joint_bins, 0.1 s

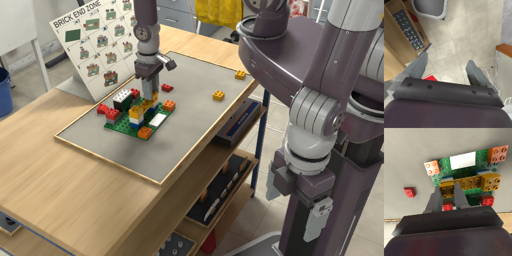R joints 50 64 2 115 0 0 5, 272 -444 82, -1 1 -100, 82 58 0, 30. L joints 17 7 32 122 0 18 -17, 317 265 259, 0 0 -100, 0 100 0, 94. Torso joints 907. Base. Camera 713 592 832, -39 -68 -62, -87 49 1

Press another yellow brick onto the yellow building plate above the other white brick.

128 130 128 126 128 127 128 57 128 128 128 128 128 128 129 255 128 128 128 128
